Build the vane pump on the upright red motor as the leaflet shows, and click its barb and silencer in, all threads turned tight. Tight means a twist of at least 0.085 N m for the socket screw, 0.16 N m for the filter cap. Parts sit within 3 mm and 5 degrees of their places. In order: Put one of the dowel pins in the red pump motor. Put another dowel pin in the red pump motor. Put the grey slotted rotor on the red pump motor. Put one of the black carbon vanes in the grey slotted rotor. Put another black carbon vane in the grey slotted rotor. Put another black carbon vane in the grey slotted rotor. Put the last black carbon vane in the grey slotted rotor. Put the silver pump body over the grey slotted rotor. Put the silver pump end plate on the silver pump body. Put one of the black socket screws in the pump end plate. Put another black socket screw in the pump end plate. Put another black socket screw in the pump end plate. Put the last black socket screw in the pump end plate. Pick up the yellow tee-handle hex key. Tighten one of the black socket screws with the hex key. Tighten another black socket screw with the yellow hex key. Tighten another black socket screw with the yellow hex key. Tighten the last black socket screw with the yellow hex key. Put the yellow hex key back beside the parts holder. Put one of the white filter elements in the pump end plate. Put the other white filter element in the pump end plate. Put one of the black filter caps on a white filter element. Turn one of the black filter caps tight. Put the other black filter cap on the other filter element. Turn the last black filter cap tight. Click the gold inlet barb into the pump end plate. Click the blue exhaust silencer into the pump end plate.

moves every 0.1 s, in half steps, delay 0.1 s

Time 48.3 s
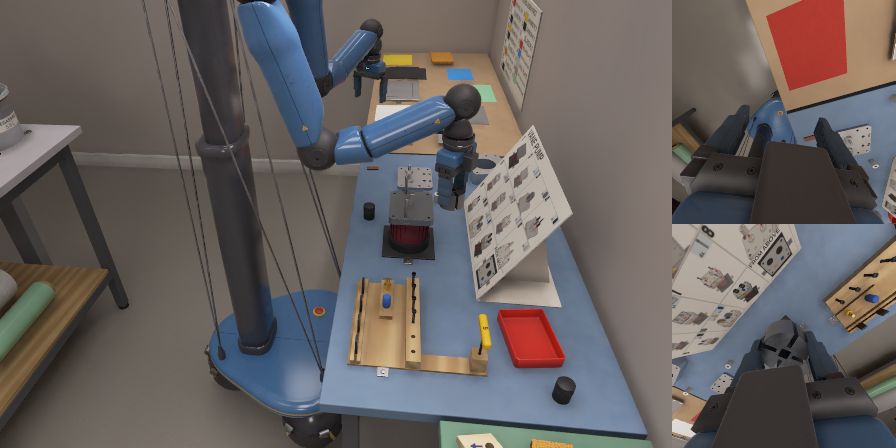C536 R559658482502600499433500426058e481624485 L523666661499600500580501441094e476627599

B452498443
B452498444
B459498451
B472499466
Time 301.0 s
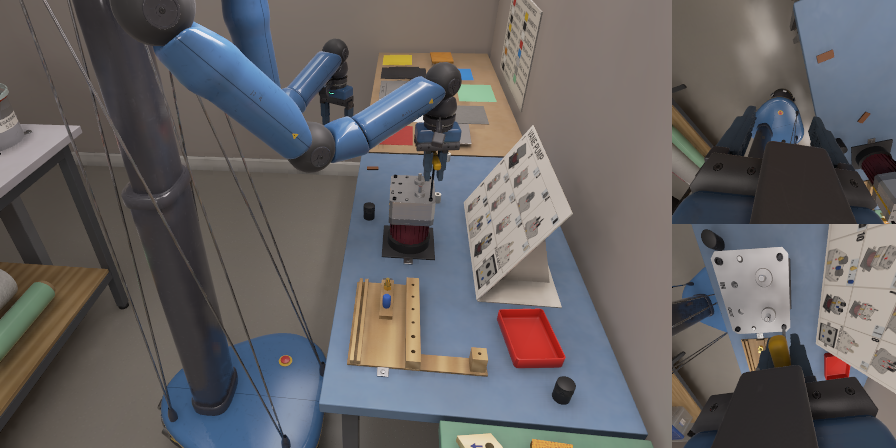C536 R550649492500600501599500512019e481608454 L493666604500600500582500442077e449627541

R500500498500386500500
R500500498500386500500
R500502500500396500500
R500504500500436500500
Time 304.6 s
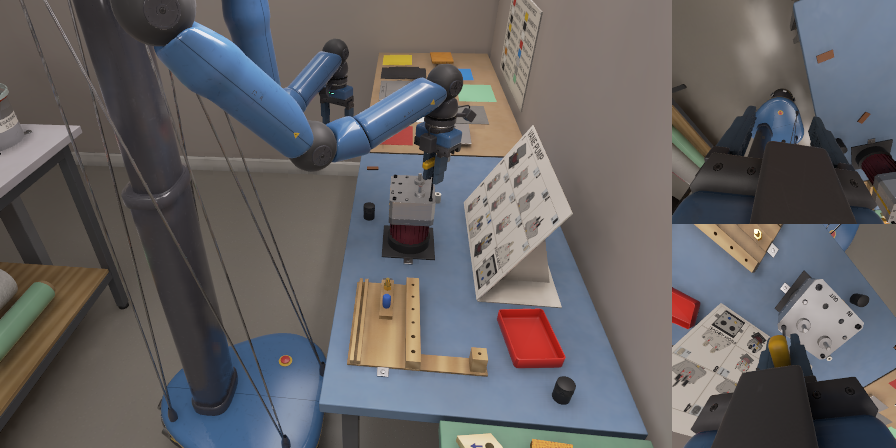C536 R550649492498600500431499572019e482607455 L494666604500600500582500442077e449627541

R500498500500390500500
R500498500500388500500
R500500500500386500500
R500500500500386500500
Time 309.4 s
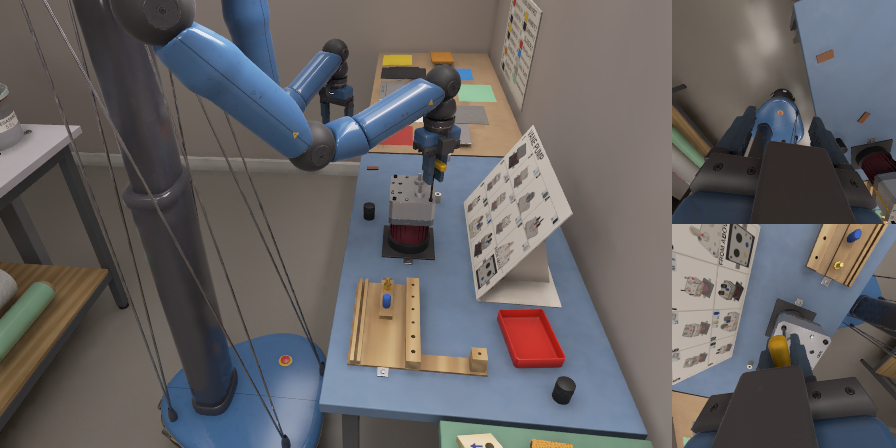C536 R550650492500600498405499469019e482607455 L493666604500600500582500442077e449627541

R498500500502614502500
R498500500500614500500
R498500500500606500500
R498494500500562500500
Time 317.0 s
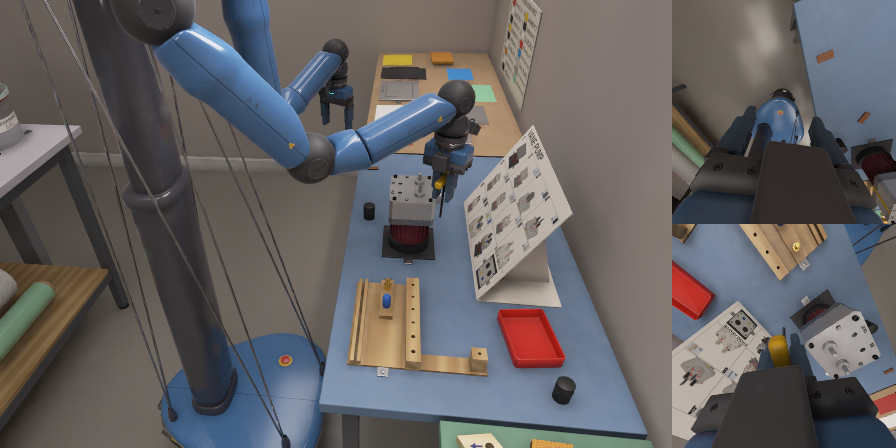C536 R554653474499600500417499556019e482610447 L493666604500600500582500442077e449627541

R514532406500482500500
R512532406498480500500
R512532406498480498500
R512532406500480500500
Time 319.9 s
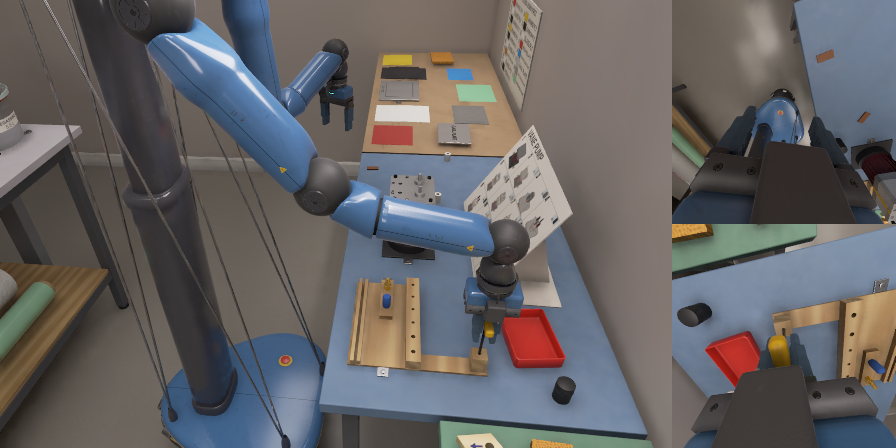C536 R564685402499600499401499513019e488607417 L493666604500600500582500442077e449627541

R500526500
R500532500
R498530500
R500520500
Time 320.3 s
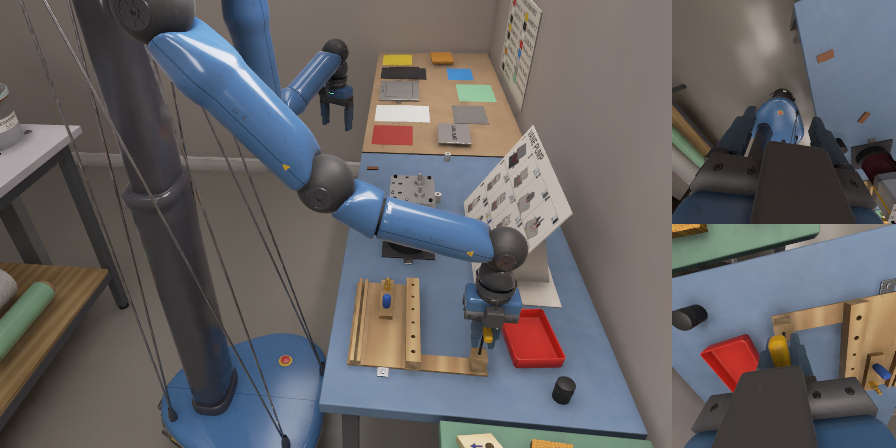C536 R564690402499600499401499513019e490605416 L493666604500600500582500442077e449627541

R500510500
hold
hold
hold
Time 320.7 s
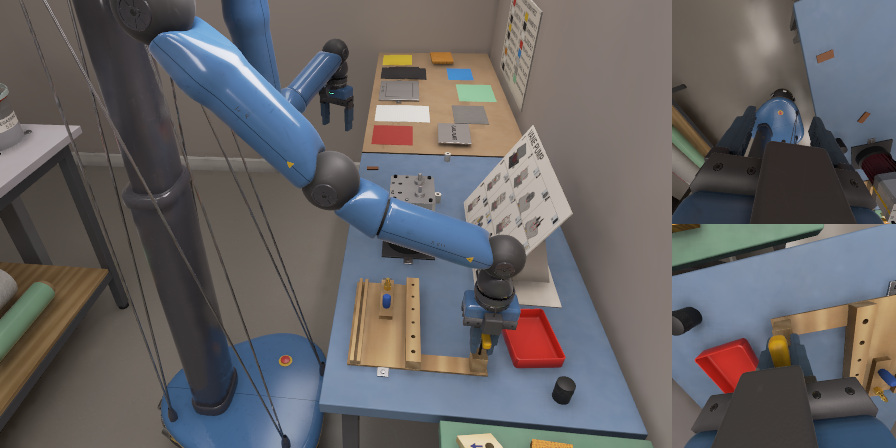C536 R564693402499600499401499513019e492604416 L493666604500600500582500442077e449627541

R498500500500500500513
hold
hold
R500500500
hold
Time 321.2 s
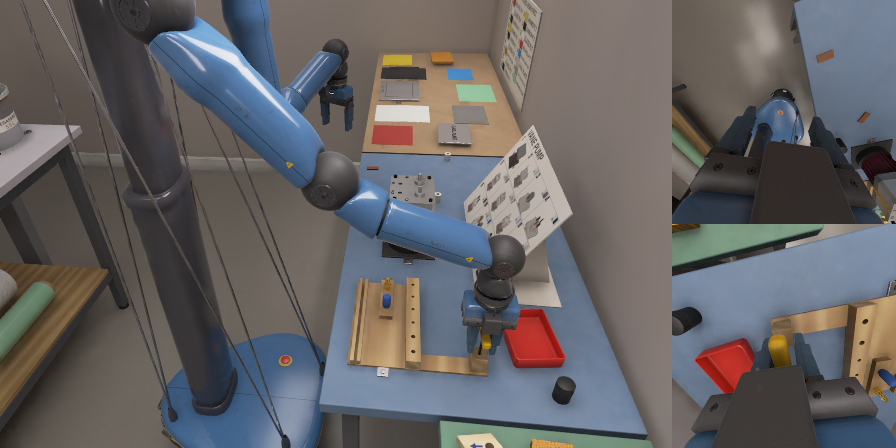C536 R563693402499600499401499513032e491604416 L493666604500600500582500442077e449627541

hold
hold
R500480500 L516506489500504500463
R500458500 L536514477502506500500
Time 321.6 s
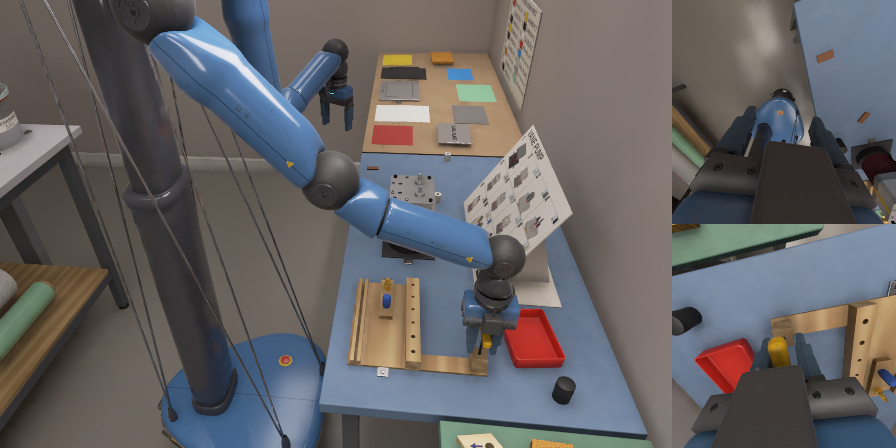C536 R564693402499600499401499513032e492604416 L493666604500600500582500442077e449627541

R498444500 L556524463504512497500
R498436500 L571530454505518495500
R498444498 L579532446505524495500
R493456495500498500508 L583534443505528493500
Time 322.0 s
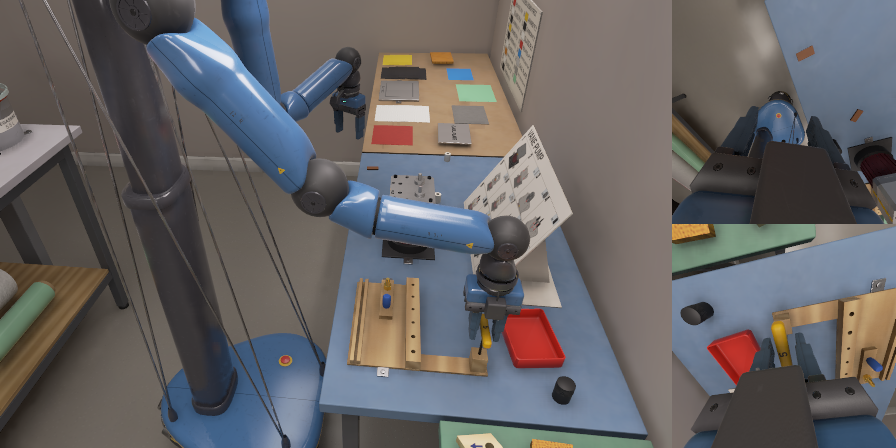C536 R563682402499600499401500513032e487608417 L505671597501600503576501435063e449627539

R473470487 L587534445504530491500
R451480477500496500500 L587532443506532491500
R428486465500492500500 L584530441506532491500
R414486457500490502500 L584528441504532489500
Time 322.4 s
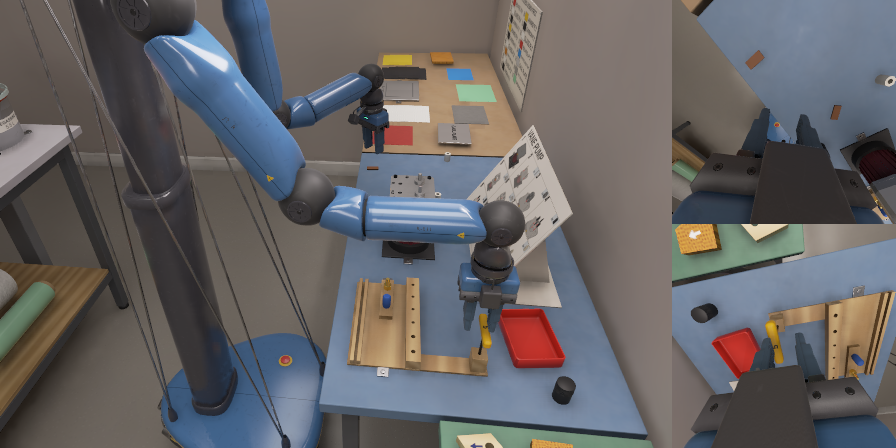C536 R558674399500600499401500511036e480613417 L524678584507600506559501420040e452627539

R408486455500490502500 L584528441504534489500
R405488453500488500500 L586530441504534489500
R405490453500486500500 L586530441502530491500
R407492453500484502500 L586530441502528491500
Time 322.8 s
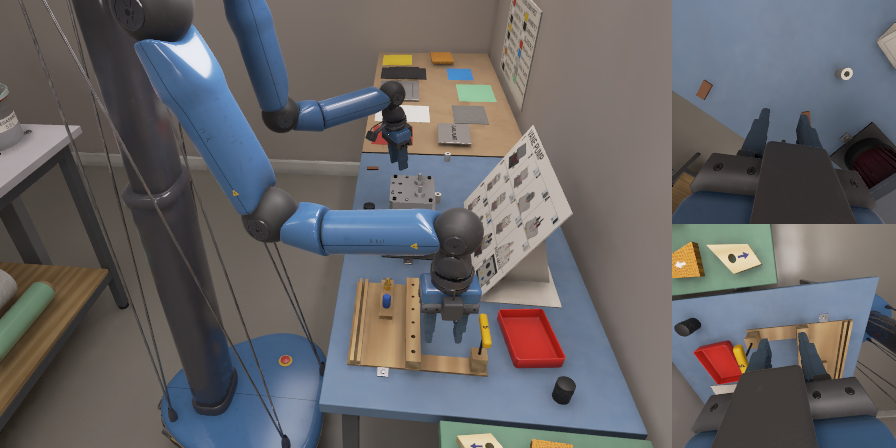C536 R538671389500600499400500503040e463621416 L543685571516599507537501407040e459626540

R407494453500484502500 L583530443502524491500
R407492451500484502500 L574528449500520492500
R407492451500484502500 L554524463499514494500
R407494451500484500500 L535518479499508496500
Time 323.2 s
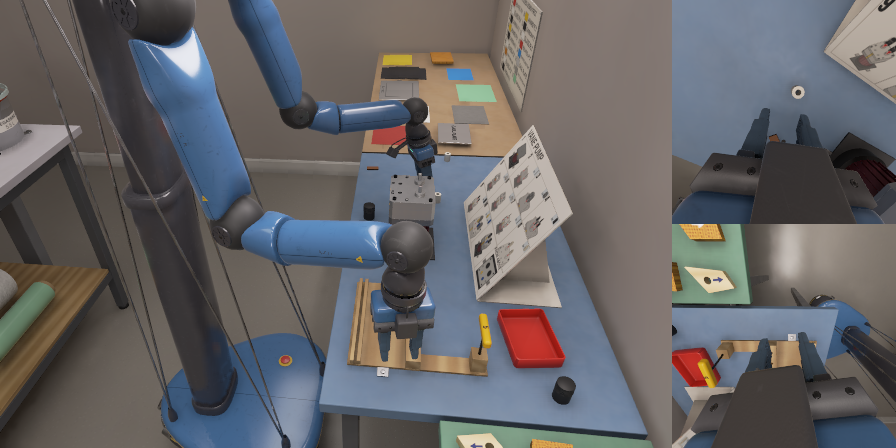C536 R517669378500600499400500491040e449625418 L561692558522597505520501402040e470623540

R407494451500484500500 L519508490
R407494453500486502500
R407494451500486502500
R409494448500486500500 L500500500
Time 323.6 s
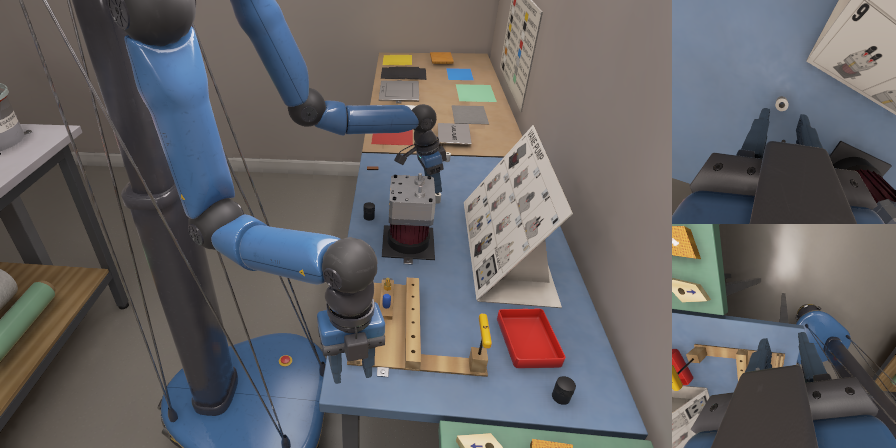C536 R496668368500600500402500479040e439627421 L566695555524597504516500401040e475622540

R409496448500486500500
R409496448498488502500
R413496452498490502500
R422498456500492502500
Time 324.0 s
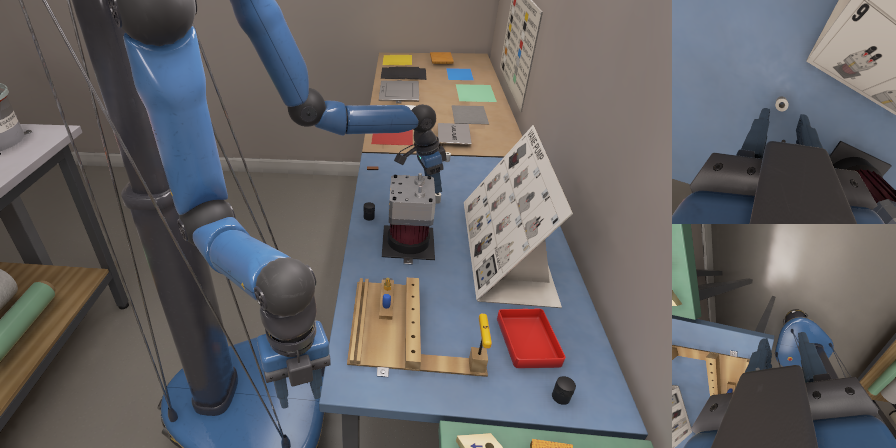C536 R476666356500600500405500469040e435627422 L566695555524597504516500401040e475622540

R441498467500494502500
R461498477
R481500487
hold
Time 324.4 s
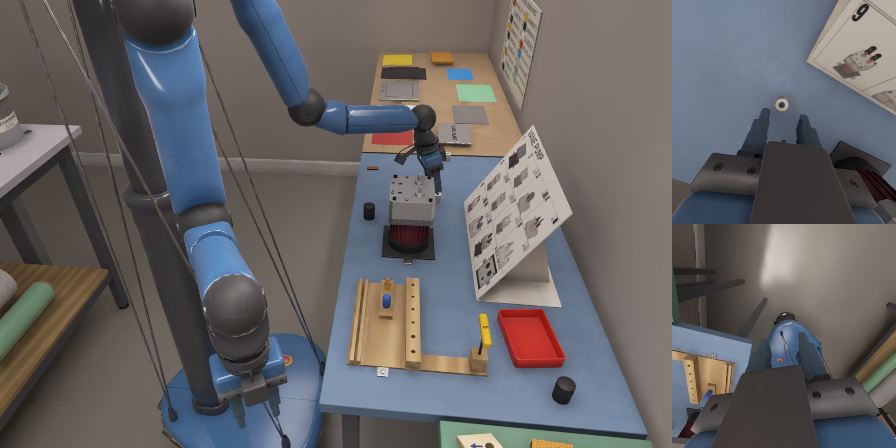C536 R462666349500600500407500464040e434627421 L566695555524597504516500401040e475622540

R500500498
hold
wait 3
L498500502
hold
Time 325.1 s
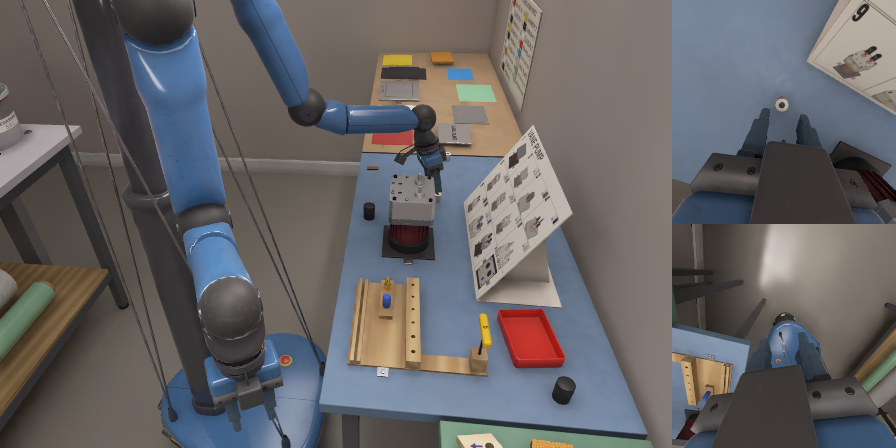C536 R462666348499600500406500465040e434627421 L566695555524597504516500401040e475622540

hold
hold
L505510503
L510522508
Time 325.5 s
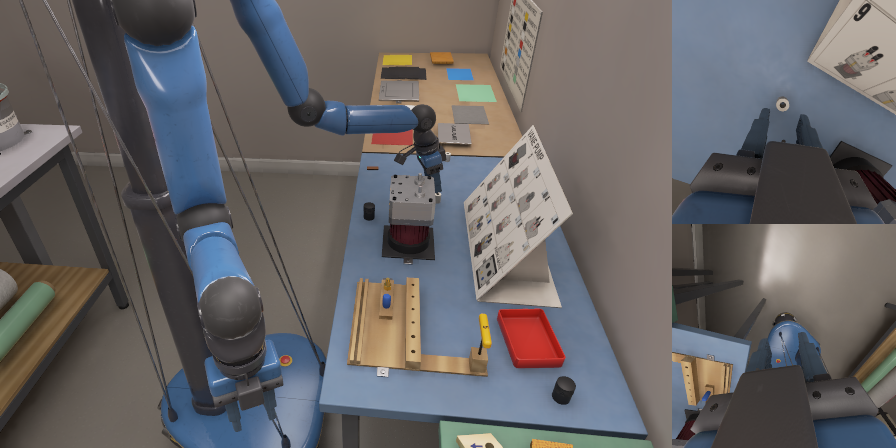C536 R462666348499600500406500465040e434627421 L566695555524597504516500401040e474622540

L512532510
L512540508
L511536506
L507528503
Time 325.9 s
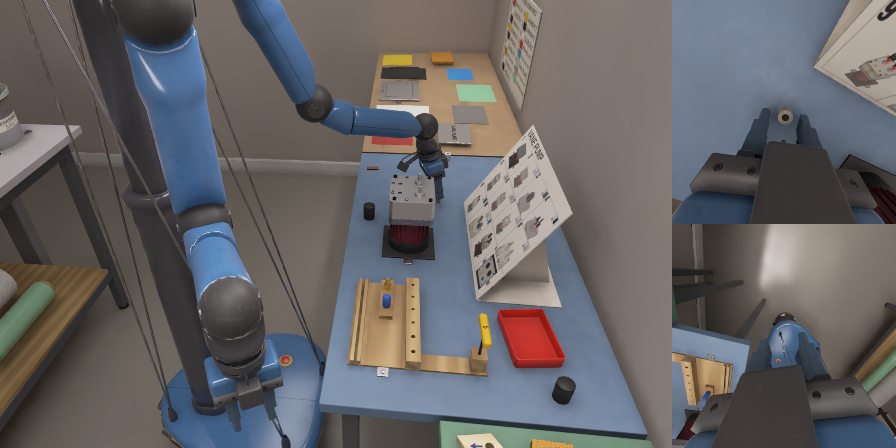C536 R462666348499600500406500465040e434627421 L568703557524597504516500401040e480620541

L504514501
hold
hold
L498500500500500500477
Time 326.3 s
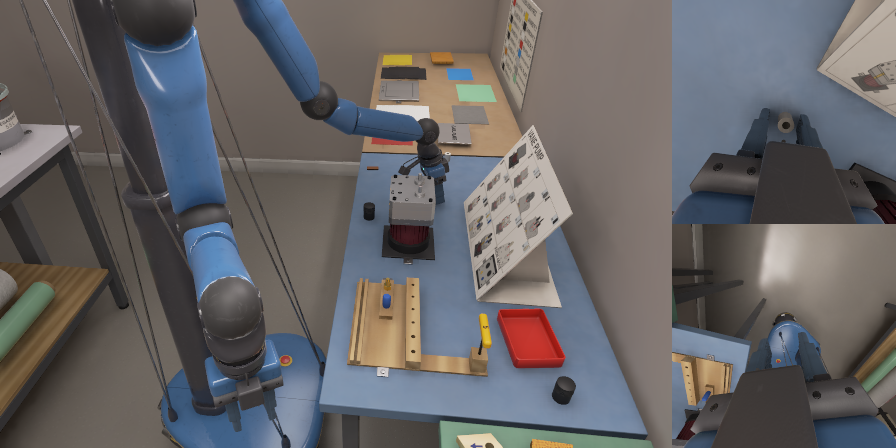C536 R462666348499600500406500465040e434627421 L569706557524597504516500401040e483619542

hold
hold
hold
L500498498
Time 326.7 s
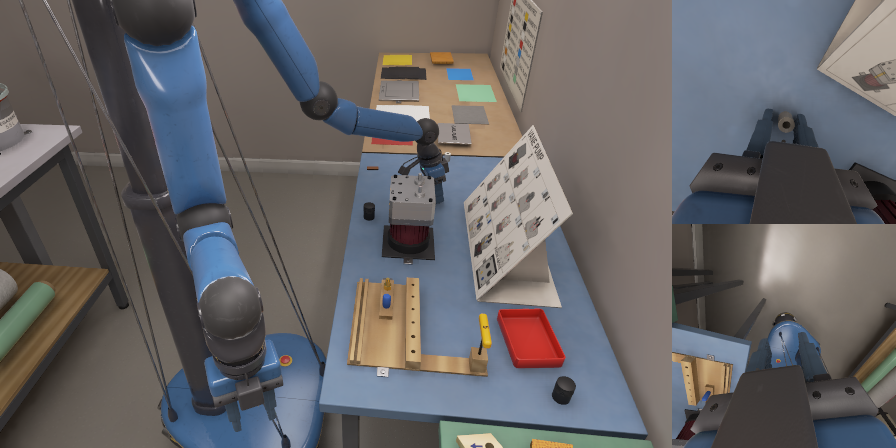C536 R462666348499600500406500465040e434627421 L569706557524597504516500401025e482619542

hold
hold
hold
L500486500
L502470498
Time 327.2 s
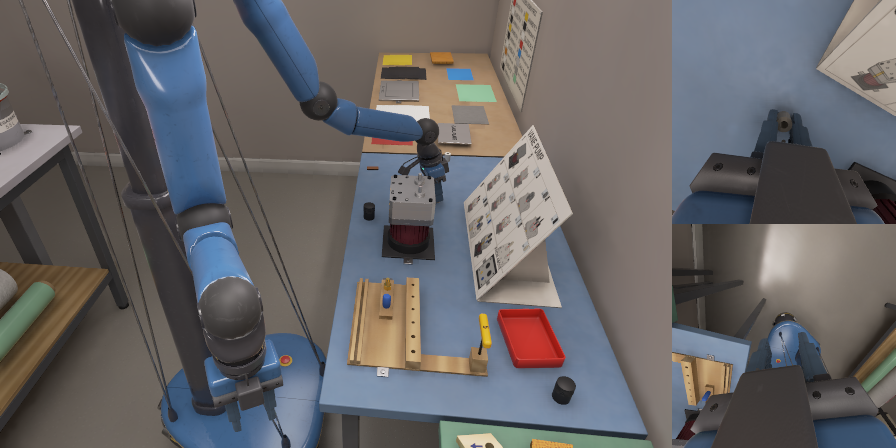C536 R462666348499600500406500465040e434627421 L569706557524597504516500401020e482619542

L505460483500502500500
L506452466500506500500
L509438449500510500500
L508428437500514500500
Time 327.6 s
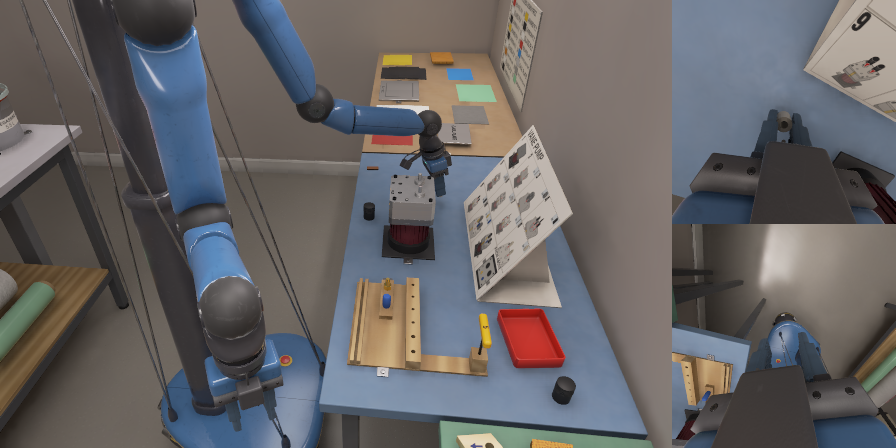C536 R462666348499600500406499465040e434627421 L570697553524597503514500401020e479620540

L505426430500518500500
L500426427500520500500
L494428426500520502500
L488430427500520502500
